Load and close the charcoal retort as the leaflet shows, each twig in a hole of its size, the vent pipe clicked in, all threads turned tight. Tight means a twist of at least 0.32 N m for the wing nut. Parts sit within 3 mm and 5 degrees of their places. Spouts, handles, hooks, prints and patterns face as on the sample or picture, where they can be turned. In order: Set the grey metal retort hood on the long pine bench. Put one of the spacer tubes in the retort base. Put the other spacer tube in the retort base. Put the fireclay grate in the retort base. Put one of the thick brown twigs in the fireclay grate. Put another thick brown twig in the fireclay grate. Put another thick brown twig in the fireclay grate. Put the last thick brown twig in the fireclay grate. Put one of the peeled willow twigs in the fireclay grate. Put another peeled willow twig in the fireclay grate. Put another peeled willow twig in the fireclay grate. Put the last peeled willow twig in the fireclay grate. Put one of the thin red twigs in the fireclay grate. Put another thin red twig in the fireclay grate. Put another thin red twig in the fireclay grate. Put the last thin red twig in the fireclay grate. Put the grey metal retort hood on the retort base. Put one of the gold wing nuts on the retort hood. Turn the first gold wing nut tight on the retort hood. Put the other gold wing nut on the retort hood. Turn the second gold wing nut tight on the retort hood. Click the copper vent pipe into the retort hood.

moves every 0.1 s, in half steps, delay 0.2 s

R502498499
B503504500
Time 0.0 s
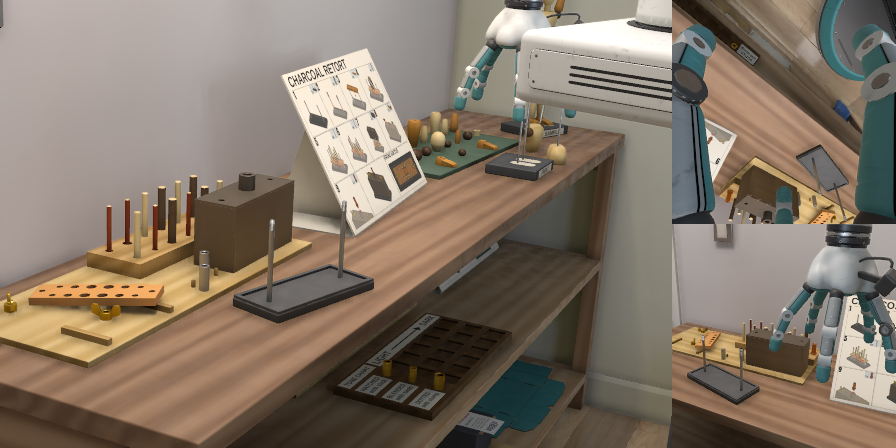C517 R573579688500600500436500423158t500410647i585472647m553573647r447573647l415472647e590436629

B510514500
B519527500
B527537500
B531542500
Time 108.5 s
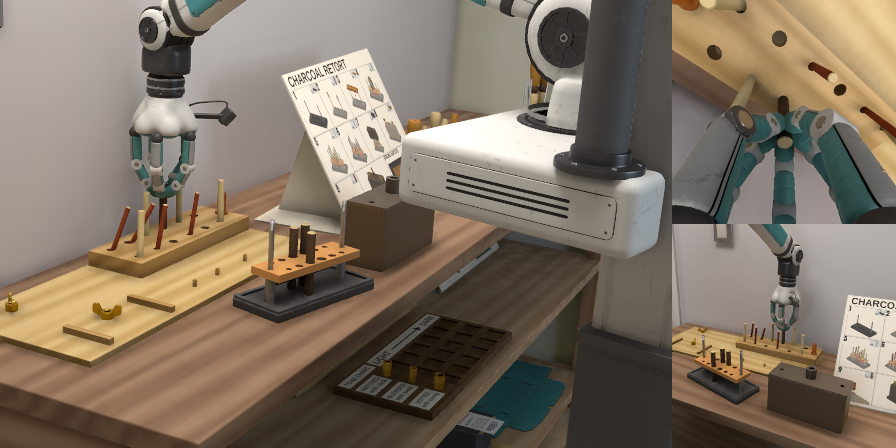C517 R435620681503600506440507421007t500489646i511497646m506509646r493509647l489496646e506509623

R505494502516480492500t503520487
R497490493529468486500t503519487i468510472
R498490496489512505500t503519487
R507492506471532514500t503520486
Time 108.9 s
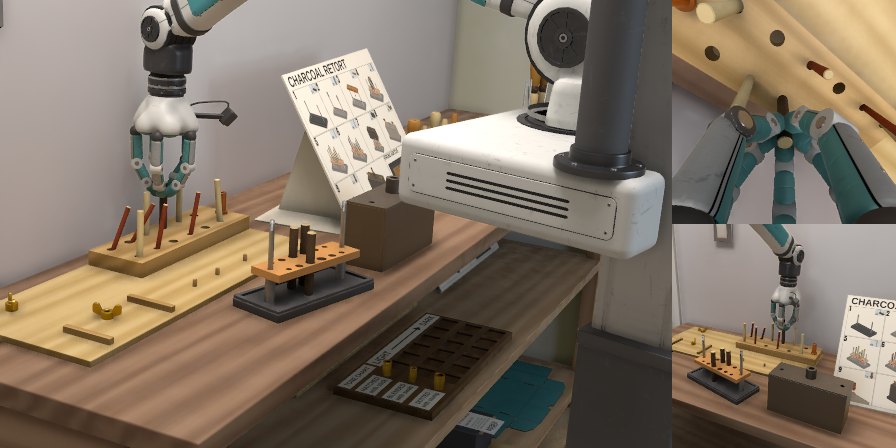C517 R436620682501600501435502424007t500489646i511497646m507509646r493509647l489497646e507510624

R506494504505492497500t503520487
R499492494531466486500t503519487
R499490494498502501500t503519487
R505492502468536517500t503520487
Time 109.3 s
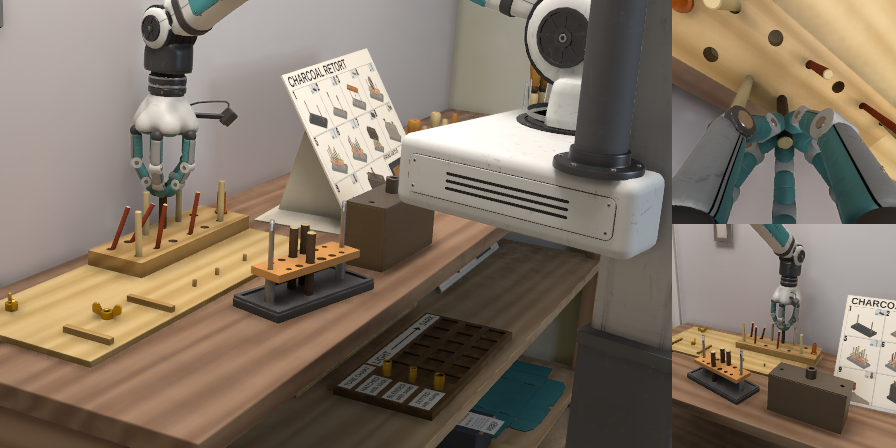C517 R436620682500600499434500425007t500489646i511497646m507509646r493509647l489497646e508510625

R505492506496504502500t503520487i467509472l526510480
R501492497532464483500t503519487
R497490493509490496500t503519487
R503492501470534516500t503520487
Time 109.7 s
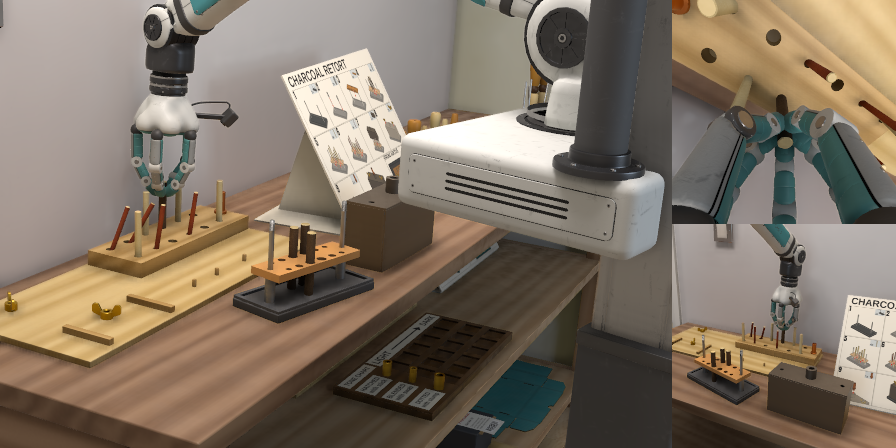C517 R436619682501600501435502424007t500489646i511497646m506509646r493509647l489497646e507509623

R505492506487512506500t503520487m482476478r521476476
R504492498530466484500t503520487
R498490492516482492500t503520487
R502492499472532515500t503520487
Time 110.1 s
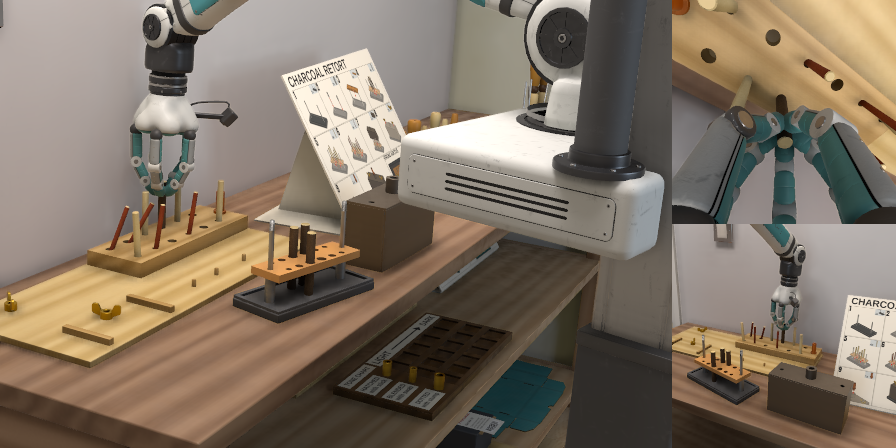C517 R436619682498600496431496428007t500489646i510496646m507509646r493509647l489497646e508511626

R506492508481522511500t503520486
R503494501525470486500t503520487
R498490490524474489500t503520487i468510472
R501490497479524512500t503520487
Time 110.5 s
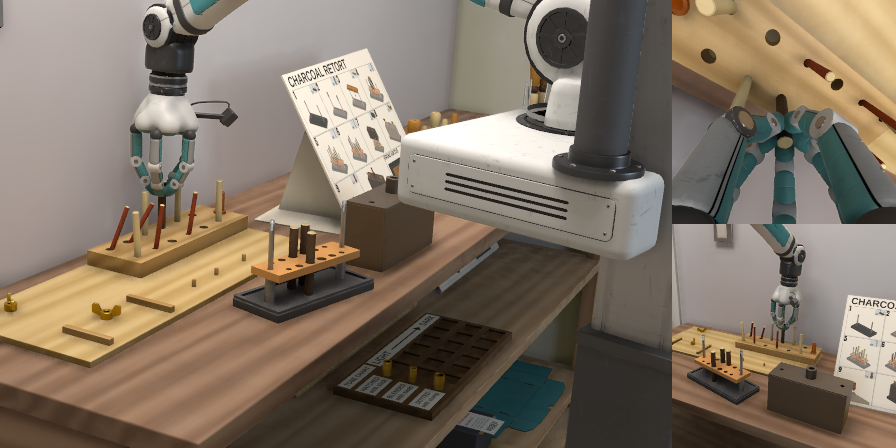C517 R436619682497600495430495429007t500489646i510496646m507509646r494510647l489497646e509510626

R508492507475528512500t503520486
R504494503515480491500t503520486
R498492492529468486500t503520486
R500490496490512507500t503520486
